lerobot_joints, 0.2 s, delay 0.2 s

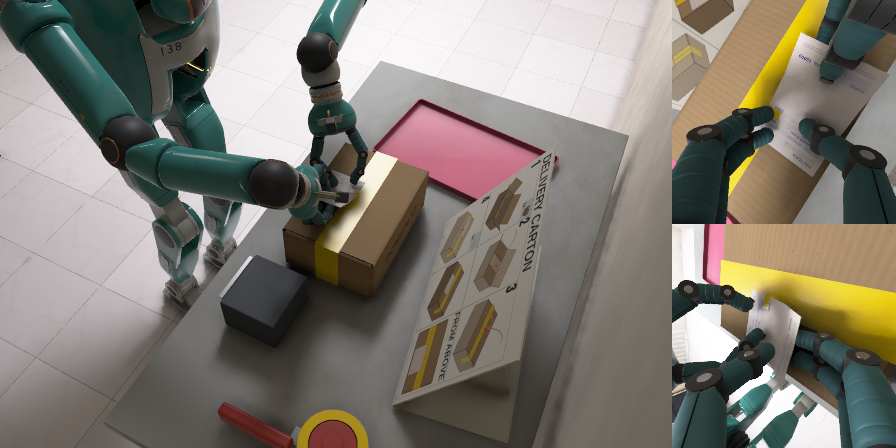R joints 63 21 -4 54 64 -101 85, 577 -106 141, -9 64 -77, 38 -69 -62, 16, tips 0 -17 145, 12 16 146, -12 16 147. L joints 77 31 -67 88 -129 66 -69, 569 -31 129, 46 -27 -85, -75 -62 -21, 23, tips 0 23 147, 12 -17 147, -12 -17 147. Torso joints 479. Base. Camera 1046 -704 993, -38 51 -77, 81 59 0
{"right_j1.pos": 62.9, "right_j2.pos": 20.6, "right_j3.pos": -4.4, "right_j4.pos": 53.6, "right_j5.pos": 64.4, "right_j6.pos": -101.2, "right_j7.pos": 85.0, "right_grip.pos": 13, "right_thumb_x.pos": 0.0, "right_thumb_y.pos": -17.1, "right_thumb_z.pos": 145.1, "right_index_x.pos": 11.5, "right_index_y.pos": 16.3, "right_index_z.pos": 146.3, "right_middle_x.pos": -11.5, "right_middle_y.pos": 16.3, "right_middle_z.pos": 146.8, "left_j1.pos": 77.3, "left_j2.pos": 30.8, "left_j3.pos": -66.9, "left_j4.pos": 87.9, "left_j5.pos": -128.5, "left_j6.pos": 65.8, "left_j7.pos": -68.7, "left_grip.pos": 18, "left_thumb_x.pos": 0.0, "left_thumb_y.pos": 22.7, "left_thumb_z.pos": 146.7, "left_index_x.pos": 11.5, "left_index_y.pos": -17.2, "left_index_z.pos": 146.8, "left_middle_x.pos": -11.5, "left_middle_y.pos": -17.1, "left_middle_z.pos": 146.8, "t1.pos": 479.5, "forward.pos": 0.0, "left.pos": 0.0, "turn_left.pos": 0.0}

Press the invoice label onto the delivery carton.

{"right_j1.pos": 63.9, "right_j2.pos": 21.8, "right_j3.pos": -2.5, "right_j4.pos": 49.7, "right_j5.pos": 65.1, "right_j6.pos": -102.2, "right_j7.pos": 89.0, "right_grip.pos": 13, "right_thumb_x.pos": 0.0, "right_thumb_y.pos": -16.5, "right_thumb_z.pos": 146.0, "right_index_x.pos": 11.5, "right_index_y.pos": 16.1, "right_index_z.pos": 146.3, "right_middle_x.pos": -11.5, "right_middle_y.pos": 17.0, "right_middle_z.pos": 147.1, "left_j1.pos": 76.7, "left_j2.pos": 30.2, "left_j3.pos": -67.5, "left_j4.pos": 87.4, "left_j5.pos": -129.3, "left_j6.pos": 65.4, "left_j7.pos": -68.4, "left_grip.pos": 18, "left_thumb_x.pos": 0.0, "left_thumb_y.pos": 20.2, "left_thumb_z.pos": 145.7, "left_index_x.pos": 11.5, "left_index_y.pos": -19.2, "left_index_z.pos": 146.8, "left_middle_x.pos": -11.5, "left_middle_y.pos": -19.1, "left_middle_z.pos": 146.8, "t1.pos": 479.5, "forward.pos": 0.1, "left.pos": -0.1, "turn_left.pos": 0.0}
